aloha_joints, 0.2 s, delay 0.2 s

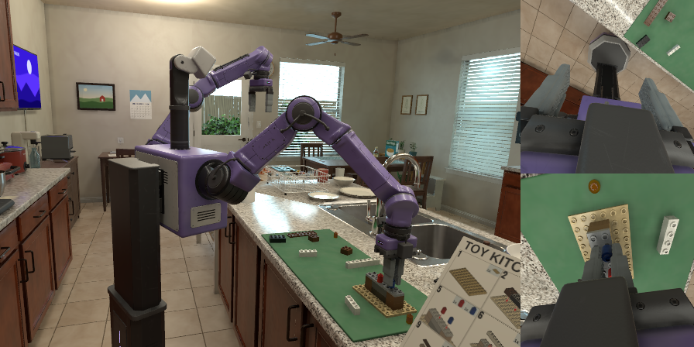R joints 153 30 -50 96 19 -52 68, 329 -629 90, 0 0 -100, -92 40 0, 14. L joints 154 -3 33 39 57 -159 95, 480 95 526, 0 0 -100, 0 -100 0, 94. Torso joints 809. Base. Camera -520 -1046 523, 65 74 -18, 75 -66 3
[2.682, -0.059, 0.580, 0.673, 0.992, -2.775, 1.664, 1.00, 2.662, 0.518, -0.868, 1.674, 0.337, -0.914, 1.178, 0.15, 0.809, 0.000, 0.000, 0.000]

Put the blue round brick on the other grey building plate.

[2.683, -0.060, 0.580, 0.673, 0.992, -2.775, 1.664, 1.00, 2.655, 0.528, -0.865, 1.673, 0.334, -0.901, 1.172, 0.00, 0.809, 0.000, 0.000, 0.000]
